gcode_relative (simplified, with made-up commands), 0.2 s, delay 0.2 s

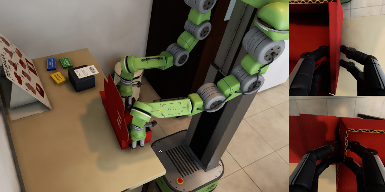R 485 -136 32, 14 4 -99, 1 100 4, 0, tips 19 4 140, 18 18 146, -18 8 143, -18 -6 142. L 530 93 33, -1 -15 -99, 10 98 -16, 5, tips 18 12 144, 18 -8 144, -18 -8 144, -18 12 143. Base. Camera 936 717 1062, -40 -59 -70, -87 47 11

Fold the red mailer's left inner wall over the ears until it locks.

T2 G91 G1 X-0.1 Y1.3 Z1.4 A-3.1 B0.4 C-0.1 S0.0
T2 M100 (thumb) 0.0 -2.2 -1.0
T2 M100 (index) 0.0 2.7 -1.7
T2 M100 (middle) 0.0 2.8 -1.9
T2 M100 (ring) 0.0 -3.0 -1.2
